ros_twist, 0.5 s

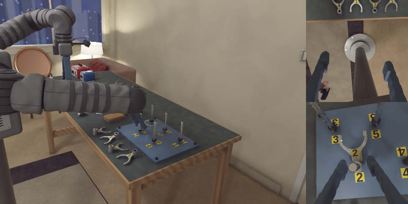R 673 -148 865, 50 -8 -86, -17 -99 0, 46. L 339 -31 1139, 0 0 -100, -40 -92 0, 124. Camera -141 -926 1436, 71 61 -36, 67 -74 5

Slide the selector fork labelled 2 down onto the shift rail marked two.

right_twist: {linear: {x: -0.047, y: 0.007, z: 0.082}, angular: {x: 0.00, y: 0.00, z: 0.00}}
right_gripper: {position: 0.046}
left_twist: {linear: {x: 0.000, y: 0.000, z: 0.000}, angular: {x: 0.00, y: 0.00, z: 0.00}}
left_gripper: {position: 0.124}
